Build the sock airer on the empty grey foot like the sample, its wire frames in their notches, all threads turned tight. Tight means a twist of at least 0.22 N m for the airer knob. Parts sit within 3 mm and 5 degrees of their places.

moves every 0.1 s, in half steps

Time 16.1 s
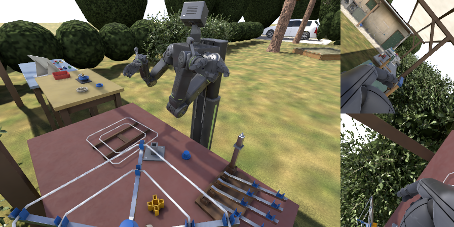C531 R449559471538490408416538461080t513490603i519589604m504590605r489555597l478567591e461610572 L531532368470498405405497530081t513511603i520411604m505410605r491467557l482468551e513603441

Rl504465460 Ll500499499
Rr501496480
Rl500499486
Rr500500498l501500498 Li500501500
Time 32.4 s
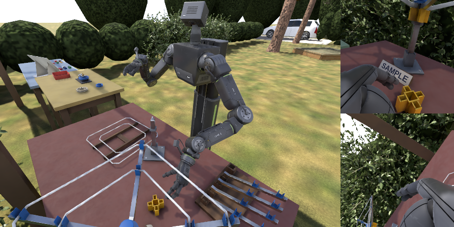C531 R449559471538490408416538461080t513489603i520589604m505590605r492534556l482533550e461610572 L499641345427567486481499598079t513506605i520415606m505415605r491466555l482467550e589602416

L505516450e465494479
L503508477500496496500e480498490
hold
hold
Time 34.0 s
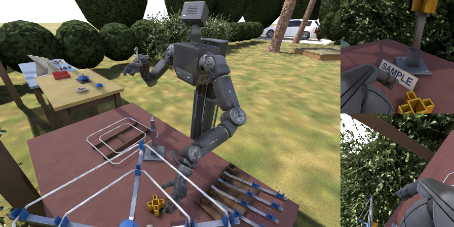C531 R449559471538490408416538461080t513489603i520589604m505590605r492534556l482533550e461610572 L496647337430569485478499598079t513506605i520415606m505415605r491466555l482467550e579604414

L460536497
L469528496
L481516499
hold
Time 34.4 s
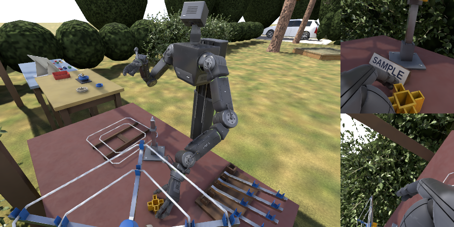C531 R449559471538490408416538461080t513489603i520589604m505590605r492534556l482533550e461610572 L490653336430569485479500598079t513506605i520415606m505415605r491466555l482467550e571607415

hold
hold
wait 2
Lt500495500i500503500m500505500
hold
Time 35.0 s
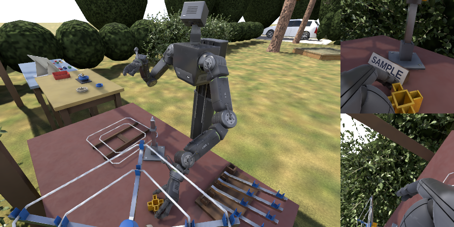C531 R449559471538490408416538461080t513489603i520589604m505590605r492534556l482533550e461610572 L489653336430569485479500598074t513504605i520417606m505417605r491466555l482467550e570607415

Li500503500m500505500
Lt500497500i500503500m500505500
Lt500496500i500503500m500505500
Lt500496500i500503500m500505500
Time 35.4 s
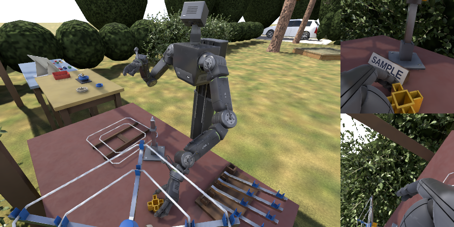C531 R449559471538490408416538461080t513489603i520589604m505590605r492534556l482533550e461610572 L489653336430569485479500598064t513499605i520421606m505424605r491466555l482467550e570607415

Lt500496500i500503500m500505500
Lt500496500m500505500
Lt500501500i500503500m501500500
Lm500499500
Li500503500
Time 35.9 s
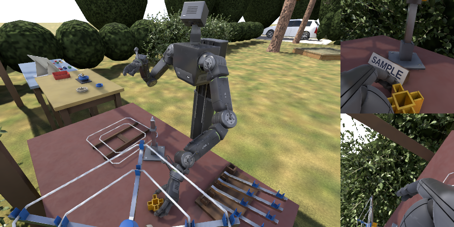C531 R449559471538490408416538461080t513489603i520589604m505590605r492534556l482533550e461610572 L489653336430569485479500598061t513499605i520425606m505425605r491466555l482467550e570607415

hold
Li500503500
hold
Lt500499500i500498500m500501500
Lt500494501i500500499m500503500l500500499
Lt500489501i500503500m500505500r500500498l500500498
Lt500487500i500505500m500506499l501500498
